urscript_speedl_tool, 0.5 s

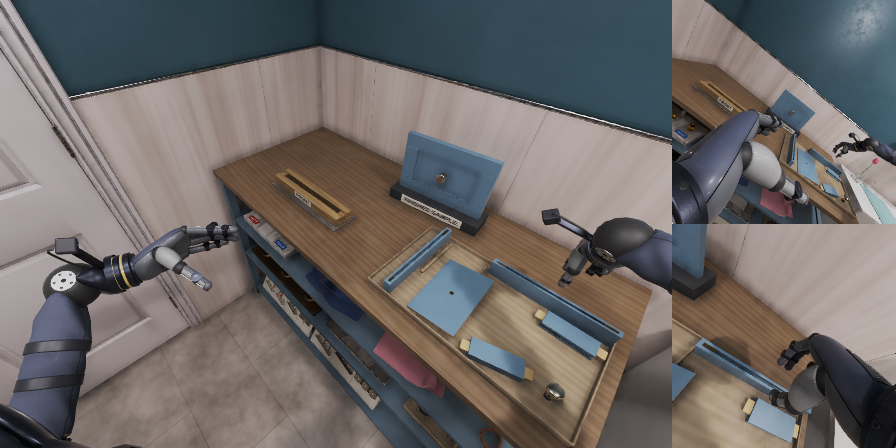R 516 531 403, 0 100 0, 73 0 69, 38, tips 15 20 124, 23 73 126, 6 73 125, -10 40 67, -22 39 60. L -211 408 352, 97 19 -14, -17 12 -98, 96, tips 15 12 123, 21 -106 124, 4 -106 125, -13 -107 122, -28 -104 102. Base. Head 16 43. Camera 666, 0 68 73, 100 0 0

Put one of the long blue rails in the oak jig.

speedl(in_tool([-0.011, 0.019, 0.105, 0.00, -0.01, 0.03]), a=5) # right
rq_move(154) # right
set_thumb([0.000, 0.000, 0.000]) # right
set_index([0.000, 0.000, 0.000]) # right
set_middle([0.000, 0.000, 0.000]) # right
set_ring([0.000, 0.000, 0.000]) # right
set_little([0.000, 0.000, 0.000]) # right
speedl(in_tool([0.000, 0.000, 0.000, 0.00, 0.00, 0.00]), a=5) # left
rq_move(0) # left
set_thumb([0.000, 0.000, 0.000]) # left
set_index([0.000, 0.000, 0.000]) # left
set_middle([0.000, 0.000, 0.000]) # left
set_ring([0.000, 0.000, 0.000]) # left
set_little([0.000, 0.000, 0.000]) # left
set_base([0.000, 0.000, 0.000])
set_head([0.00, 0.00])
